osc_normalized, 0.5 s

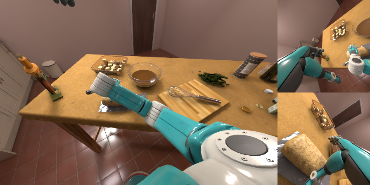R 429 -100 88, 12 -6 -99, 87 -48 14, 63, tips 10 -25 70, 14 87 70, 3 88 71, -8 88 68, -21 83 54. L 343 -55 405, 0 0 -100, -100 0 0, 63, tips 10 8 81, 14 -69 82, 3 -70 83, -8 -70 80, -19 -69 68. Camera 97 -43 405, 60 -36 -71, -52 -86 0

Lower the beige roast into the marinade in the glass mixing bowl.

[0.012, -0.009, -0.303, 0.093, -0.062, 0.008, -1.00, 0.000, 0.000, 0.000, 0.000, 0.000, 0.000, 0.000, 0.000, 0.000, 0.000, 0.000, 0.000, 0.000, 0.000, 0.000, 0.000, 0.000, 0.000, 0.000, 0.000, 0.000, -1.00, 0.000, 0.000, 0.000, 0.000, 0.000, 0.000, 0.000, 0.000, 0.000, 0.000, 0.000, 0.000, 0.000, 0.000, 0.000]
